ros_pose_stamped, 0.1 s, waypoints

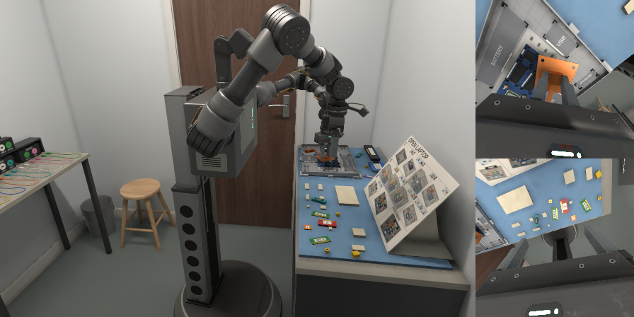R 456 -42 1107, 0 0 -100, 0 -100 0, 110. L 435 385 894, 0 -1 -100, -84 -54 0, 25. Base. Camera 414 -1078 1509, -26 88 -40, 96 27 -4
right_pose: {position: {x: 0.4555, y: -0.0416, z: 1.1072}, orientation: {x: -1.000, y: 0.000, z: 0.000, w: 0.000}}
right_gripper: {position: 0.1100}
left_pose: {position: {x: 0.4349, y: 0.3848, z: 0.8941}, orientation: {x: 0.878, y: -0.479, z: 0.003, w: 0.002}}
left_gripper: {position: 0.0250}
base: {forward: 0.0000, left: 0.0000, turn_left: 0.000}

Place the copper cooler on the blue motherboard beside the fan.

right_pose: {position: {x: 0.4553, y: -0.0406, z: 1.1074}, orientation: {x: -1.000, y: 0.000, z: 0.000, w: 0.000}}
left_pose: {position: {x: 0.4458, y: 0.4428, z: 0.8939}, orientation: {x: 0.832, y: -0.554, z: 0.001, w: -0.001}}
left_gripper: {position: 0.0152}
